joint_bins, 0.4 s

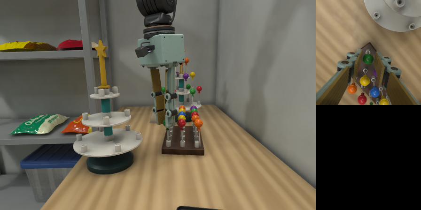R joints 38 57 87 -5 35 18, 723 -559 116, -1 -5 -100, 79 61 -4, 32. Torso joints 221. Base. Camera 125 -542 296, 97 1 -23, 0 -100 -3

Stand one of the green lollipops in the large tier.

128 129 128 128 128 128 35 128 128 128 128
